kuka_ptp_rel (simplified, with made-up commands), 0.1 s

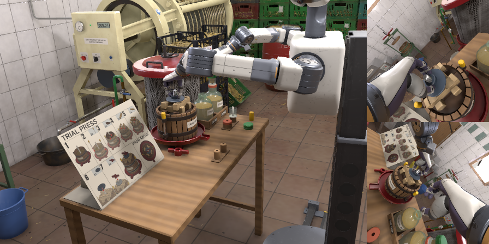R joints 90 74 -81 131 -116 52 -154, 508 -215 1087, 34 0 -94, 76 59 28, 32, tips 15 23 125, 24 70 125, 7 70 125, -10 40 66, -22 39 59. L joints 101 16 -106 85 64 -50 61, 651 -48 1016, 11 -6 -99, -91 39 -12, 29, tips 15 -23 124, 24 -68 125, 7 -67 125, -10 -43 56, -22 -41 51. Torso joints 699. Base. Camera 25 1417 1530, 35 -86 -38, -93 -35 -7

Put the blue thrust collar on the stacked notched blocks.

R: PTP_REL {A1 -0.03, A2 -0.03, A3 -0.03, A4 -0.12, A5 0.04, A6 -0.06, A7 -0.08}
R: GRIP(32.5)
L: PTP_REL {A1 -0.06, A2 0.04, A3 -0.01, A4 -0.07, A5 0.04, A6 0.05, A7 -0.12}
L: GRIP(15.9)
L: SET_thumb({thumb_x -1.0, thumb_y 6.1, thumb_z 1.1})
L: SET_index({index_x 0.9, index_y -4.1, index_z 1.0})
L: SET_middle({middle_x 0.0, middle_y -3.0, middle_z 1.0})
